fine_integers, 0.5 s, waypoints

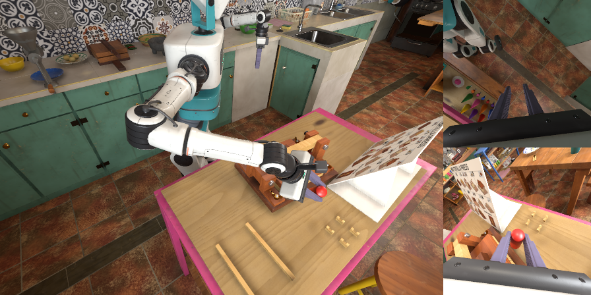R 477 -519 145, 68 19 -71, -28 -82 -49, 34. L 339 389 176, 0 0 -100, 4 100 0, 34. Base. Camera 200 -920 678, -4 73 -68, 100 7 1
47726,-51928,14521,-25158,6419,-9305,3404,33929,38910,17600,-627,-31402,-52,3360,0,0,0

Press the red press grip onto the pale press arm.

38342,-51388,15911,-20027,13881,-5434,2405,33936,38928,17614,-655,-31394,-37,3360,0,3,2
